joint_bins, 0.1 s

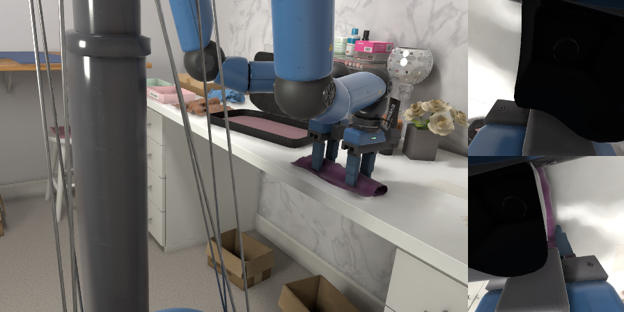R joints -21 6 87 0 -93 -70, 448 -76 768, 0 0 -100, 100 1 0, 36. L joints -26 8 84 0 -92 -63, 442 39 767, 0 0 -100, -100 -2 0, 35. Torso joints 707. Base. Camera -302 -709 1126, 50 80 -32, 86 -51 6

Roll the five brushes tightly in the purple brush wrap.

128 126 133 128 128 128 91 127 126 133 126 128 129 88 128 128 128 128
